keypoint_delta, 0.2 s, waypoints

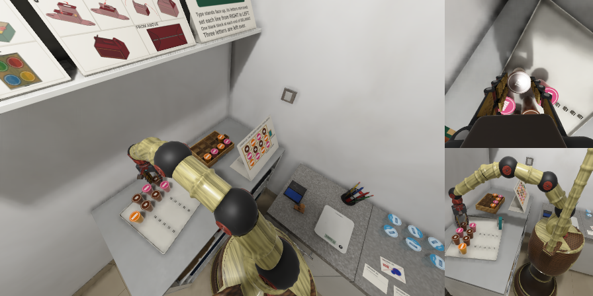R -425 854 474, 0 100 0, 100 0 2, 52. Base. Camera 1751, 0 76 66, 100 -1 0

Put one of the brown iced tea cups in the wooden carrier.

R499483500509499500492499500 B500500500
